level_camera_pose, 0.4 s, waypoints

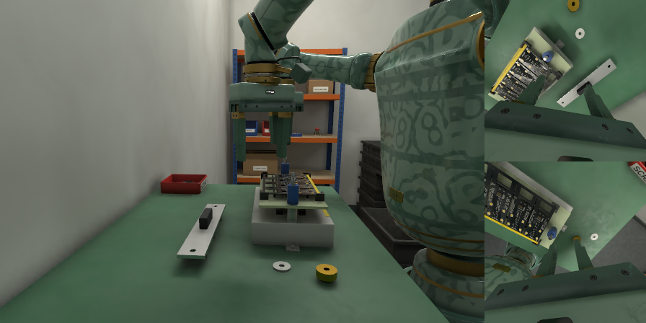R 100 80 795, 1 100 0, -66 0 76, 33. L 36 78 548, 0 100 0, -89 0 -47, 76. Base. Camera 249, 0 17 99, 100 0 0
R525520449501600500434500576033 L509520387500600500411500453076 B500500500

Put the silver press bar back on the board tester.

R520520465501600500434500576033 L488521390500600499473499404076
